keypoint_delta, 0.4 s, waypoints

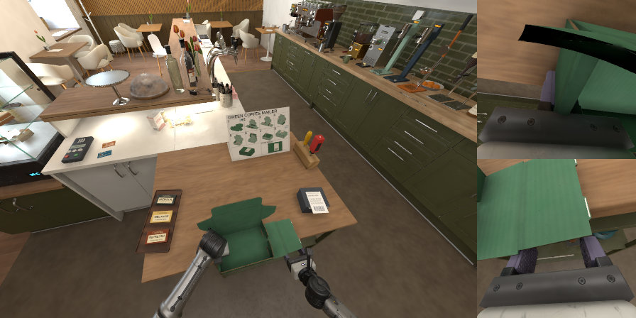R 249 835 167, -21 50 84, 97 0 24, 66. L -88 793 148, 0 100 0, 97 0 24, 9. Base. Head -4 49. Camera 1715, 0 75 66, 100 0 0

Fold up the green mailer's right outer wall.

R463445493495501498504502500 L500506498490500497506500501 B500500500
